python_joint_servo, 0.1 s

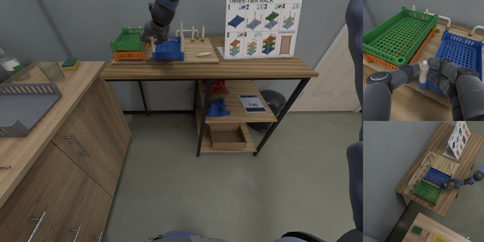R joints 118 21 -107 100 -50 -23 -123, 952 102 125, 76 29 -58, 36 -93 0, 11, tips 0 -17 176, 15 16 177, -15 17 178. Torso joints 402. Base. Camera 136 -7 379, 69 -3 -72, -5 -100 0
arm.servo_j([2.063, 0.370, -1.863, 1.753, -0.875, -0.396, -2.148])
arm.gripper.move(0.011)
arm.move_thumb(0.000, -0.017, 0.176)
arm.move_index(0.015, 0.016, 0.177)
arm.move_middle(-0.015, 0.017, 0.178)
torso.move(0.402)
base.move(0.000, 0.000, 0.000)

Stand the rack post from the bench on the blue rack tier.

arm.servo_j([2.071, 0.370, -1.857, 1.748, -0.883, -0.384, -2.147])
arm.gripper.move(0.000)
arm.move_thumb(0.000, -0.009, 0.173)
arm.move_index(0.015, 0.010, 0.175)
arm.move_middle(-0.015, 0.010, 0.175)
